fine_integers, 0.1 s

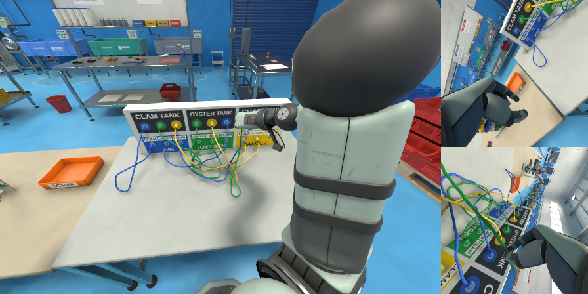R 459 -381 1065, 66 -45 -60, 59 81 4, 0, tips 13 31 104, 14 46 106, 5 38 53, -9 36 47. L 466 280 1080, 9 18 -98, -91 41 -1, 11, tips 13 -23 104, 13 -56 105, 6 -36 63, -8 -34 56. Base. Head -35 41. Camera 121 -49 1369, 61 -43 -66, -57 -82 0
45882,-38084,106456,7073,21189,-3059,0,1250,3103,10444,1369,4620,10572,544,3764,5253,-878,3587,4738,46638,27950,107988,-16072,24884,1573,1075,1262,-2279,10422,1255,-5592,10544,570,-3635,6256,-824,-3385,5558,0,0,0,-6121,7229

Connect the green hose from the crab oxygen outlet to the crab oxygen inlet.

44202,-42613,105553,9118,20278,-4327,27,1559,5398,9447,1786,2375,9432,542,3762,5324,-876,3590,4730,46661,27961,107960,-16074,24889,1566,1098,1210,-2319,10422,1252,-5601,10543,567,-3642,6273,-828,-3383,5501,-8,11,1,-6118,7229
